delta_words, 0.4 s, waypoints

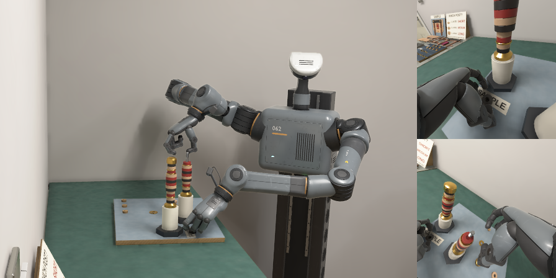R -78 406 1871, 7 99 -9, -97 4 -25, 21, tips 17 20 107, 26 72 109, 6 44 67, -13 42 60. L -26 617 1722, -38 88 28, 46 -8 88, 22, tips 17 -20 108, 26 -73 109, 6 -44 75, -13 -40 66. Camera 648, 1 18 98, 100 -4 0

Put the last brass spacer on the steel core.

R left 40 ccw 17 tipright 5 open 2t500499500i501501500m500501508r500499507 L away 1 close 1t500501500i500501500m500500499r500500499
